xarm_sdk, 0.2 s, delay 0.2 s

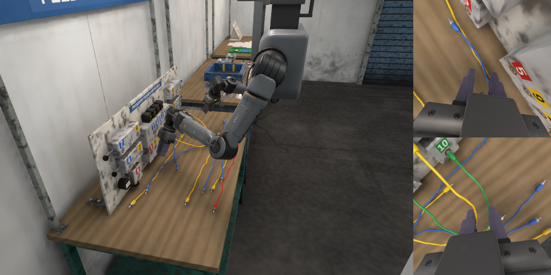R 388 -257 184, 36 -24 -90, -54 -84 1, 26. L 535 161 120, 30 34 -89, 72 -69 -2, 29. Base. Camera 36 1250 871, 20 -85 -49, -97 -22 -2
right.set_servo_cartesian([387.8, -257.4, 183.6, 179.2, -25.9, -32.2])
right.set_gripper_position(237)
left.set_servo_cartesian([534.8, 160.7, 120.0, -178.8, -27.1, 45.4])
left.set_gripper_position(261)
base.move(0.0, 0.0, 0.0)

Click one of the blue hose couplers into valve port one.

right.set_servo_cartesian([340.1, -261.4, 161.2, 179.6, -27.5, -44.3])
left.set_servo_cartesian([540.8, 219.2, 106.8, -179.7, -29.2, 62.6])
base.move(0.2, 0.0, 0.0)
